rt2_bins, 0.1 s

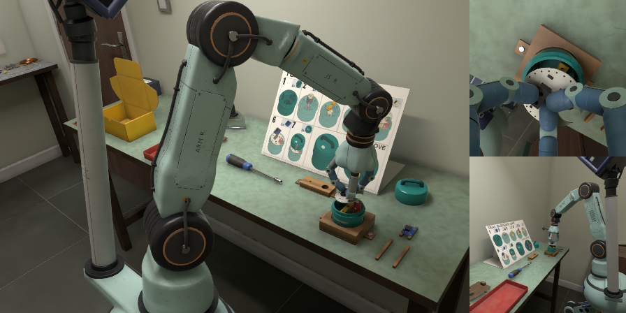R 364 -146 102, 0 13 -99, -1 -99 -13, 6, tips 0 -19 134, 6 4 131, -6 4 131. Base. Camera -364 -526 687, 60 63 -50, 68 -73 -10

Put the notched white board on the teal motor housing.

0 128 128 126 136 130 128 255 128 128 128 128 128 128 128 128 128 128 128 128
